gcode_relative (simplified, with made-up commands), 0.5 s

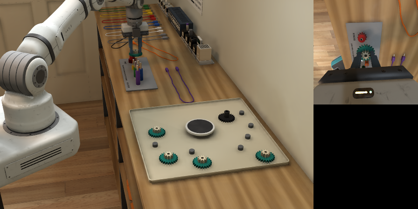R 714 342 84, 0 0 -100, 89 -45 0, 27. Base. Camera -367 -1116 837, 55 67 -49, 77 -64 -1

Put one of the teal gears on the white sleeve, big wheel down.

G91 G1 X1.1 Y1.1 Z-7.0 A0.0 B0.0 C0.0 S18.6
